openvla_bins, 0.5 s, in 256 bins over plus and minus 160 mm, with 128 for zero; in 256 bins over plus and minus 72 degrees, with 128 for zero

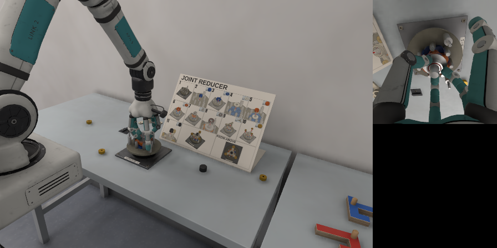R -163 41 999, -5 89 44, -100 -5 -2, 26, tips 0 -22 146, 89 -29 145, 12 17 146, -12 17 146, -89 -29 145. Base. Camera 565, 5 -90 -43

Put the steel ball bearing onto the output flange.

128 128 128 128 128 128 55 128 112 135 130 127 127 138 140 134 118 141 135 126 127 127 128 128 128
